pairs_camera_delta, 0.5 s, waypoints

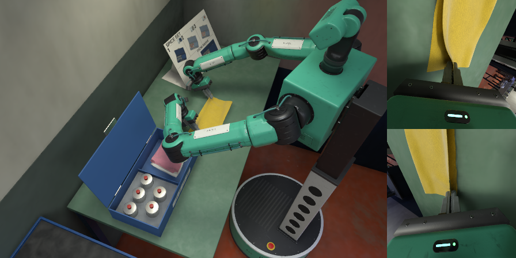R 96 -184 1756, 54 69 48, -75 15 64, 2. L 19 6 1605, 57 65 50, 74 -13 -66, 2. Base. Camera 2135, -1 -62 -78

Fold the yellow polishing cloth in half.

R: position x=+0 y=+0 z=+0 grip=+18 | L: position x=-1 y=+1 z=+0 rotation rx=+0.2 ry=-0.2 rz=+0.2 grip=+18 | base forward=+0 left=+0 turn_left=+0.0
